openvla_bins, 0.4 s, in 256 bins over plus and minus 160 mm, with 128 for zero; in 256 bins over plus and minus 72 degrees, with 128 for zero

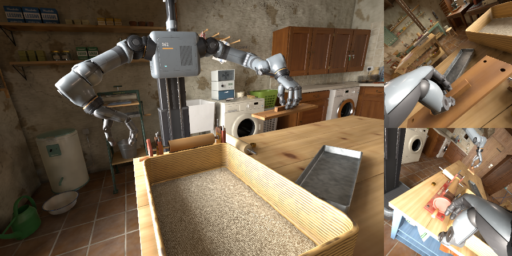R -252 45 625, 5 96 28, 93 -15 33, 42, tips 17 17 124, 26 76 125, 6 76 125, -15 76 121. L 433 -103 800, 5 96 28, -28 -25 92, 10, tips 18 -32 123, 25 -59 125, 6 -58 124, -13 -56 121. Base. Camera 1163, -6 -96 -28

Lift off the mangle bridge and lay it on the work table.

128 128 128 128 128 128 112 128 128 128 128 128 128 128 128 128 128 128 128 147 195 151 128 128 128 0 127 127 128 128 129 127 128 128 128 128 128 128 128 128 128
